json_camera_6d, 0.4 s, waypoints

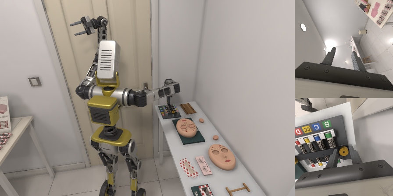R 205 33 1705, 3 86 50, -16 -49 86, 34. L -480 -451 1145, -77 46 -45, 33 88 34, 50. Base. Camera 960, -3 -86 -51
{"right": {"position": [0.205, 0.033, 1.705], "rotation": [-0.987, 0.108, -0.120, -0.158, -0.491, 0.857], "gripper": 0.034}, "left": {"position": [-0.480, -0.451, 1.145], "rotation": [-0.548, -0.116, 0.828, 0.328, 0.882, 0.340], "gripper": 0.050}, "base": [0.000, 0.000, 0.000]}

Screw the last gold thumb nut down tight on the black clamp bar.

{"right": {"position": [0.205, 0.033, 1.705], "rotation": [-0.539, 0.442, -0.717, -0.841, -0.248, 0.480], "gripper": 0.034}, "left": {"position": [-0.480, -0.451, 1.145], "rotation": [-0.548, -0.116, 0.828, 0.327, 0.882, 0.340], "gripper": 0.050}, "base": [0.000, 0.000, 0.000]}
